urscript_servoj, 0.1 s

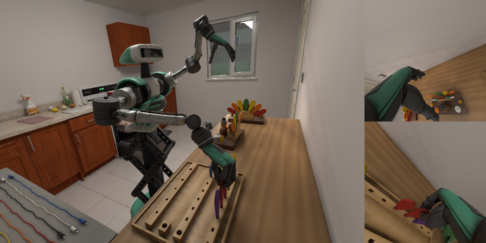R joints 99 83 -104 90 63 -52 28, 506 -554 1013, -5 -20 -98, 97 -25 0, 0, tips 15 38 124, 24 54 125, 6 54 125, -10 41 63, -21 40 56. L joints 115 3 -57 66 62 -111 54, 491 -41 1394, 0 0 -100, -100 0 0, 96, tips 15 12 123, 21 -106 124, 4 -106 125, -13 -107 122, -28 -104 102. Torso joints 332. Base. Camera 518 -1032 1402, -25 91 -33, 97 24 -8
servoj([1.7252, 1.4564, -1.8237, 1.5672, 1.0987, -0.9129, 0.4917]) # right
rq_move(254) # right
set_thumb([0.015, 0.038, 0.124]) # right
set_index([0.024, 0.054, 0.125]) # right
set_middle([0.006, 0.054, 0.125]) # right
set_ring([-0.010, 0.041, 0.063]) # right
set_little([-0.021, 0.040, 0.056]) # right
servoj([2.0067, 0.0492, -1.0018, 1.1585, 1.0868, -1.9459, 0.9431]) # left
rq_move(0) # left
set_thumb([0.015, 0.012, 0.123]) # left
set_index([0.021, -0.106, 0.124]) # left
set_middle([0.004, -0.106, 0.125]) # left
set_ring([-0.013, -0.107, 0.122]) # left
set_little([-0.028, -0.104, 0.102]) # left
set_torso([0.332])
set_base([0.000, 0.000, 0.0000])

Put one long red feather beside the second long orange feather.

servoj([1.7597, 1.4645, -1.7786, 1.5775, 1.1263, -0.9861, 0.4498]) # right
rq_move(255) # right
set_thumb([0.018, 0.061, 0.114]) # right
set_index([0.021, 0.041, 0.121]) # right
set_middle([0.005, 0.042, 0.119]) # right
set_ring([-0.010, 0.041, 0.060]) # right
set_little([-0.020, 0.040, 0.054]) # right
set_base([0.000, 0.000, -0.0002])
